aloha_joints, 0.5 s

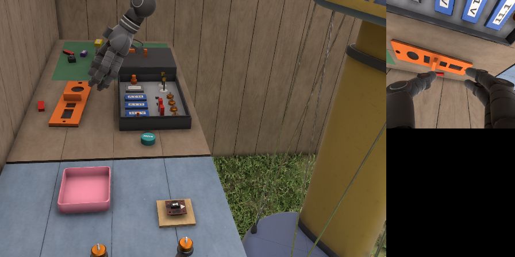R joints 78 67 -115 116 -33 -46 40, 704 -443 922, 55 -12 -83, 18 98 -2, 64, tips 0 -44 177, 15 43 178, -15 43 178. Torso joints 910. Base. Camera 1038 614 1412, -48 -71 -52, -85 52 7
[1.356, 1.162, -2.003, 2.018, -0.567, -0.807, 0.697, 0.42, 0.000, -0.044, 0.177, 0.015, 0.043, 0.178, -0.015, 0.043, 0.178, 0.910, 0.000, 0.000, 0.000]

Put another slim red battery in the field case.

[1.344, 1.111, -1.971, 1.729, -0.435, -0.595, 0.706, 0.42, 0.000, -0.044, 0.177, 0.015, 0.043, 0.178, -0.015, 0.043, 0.178, 0.911, 0.000, 0.000, 0.000]
